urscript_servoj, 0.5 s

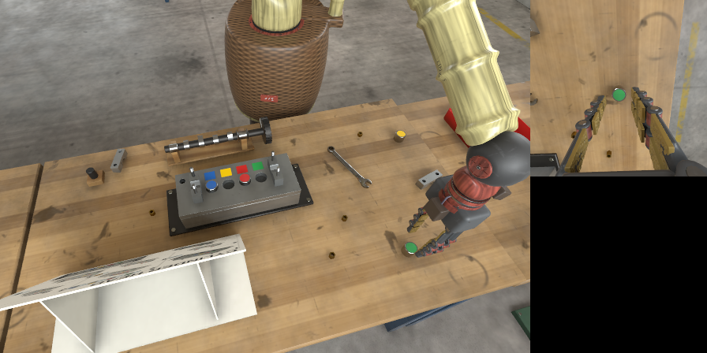R joints -31 55 16 52 0 57 99, 705 409 77, 1 0 -100, 92 38 1, 44. Torso joints 252. Base. Camera 1027 107 705, -57 -8 -82, -14 99 -1
servoj([-0.5457, 0.9556, 0.2754, 0.9055, -0.0059, 0.9916, 1.7294])
rq_move(170)
set_torso([0.252])
set_base([0.000, 0.000, 0.0000])

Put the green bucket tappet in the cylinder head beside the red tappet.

servoj([-0.5439, 0.9640, 0.2803, 0.9039, -0.0041, 0.9756, 1.7266])
set_base([0.000, 0.000, 0.0001])
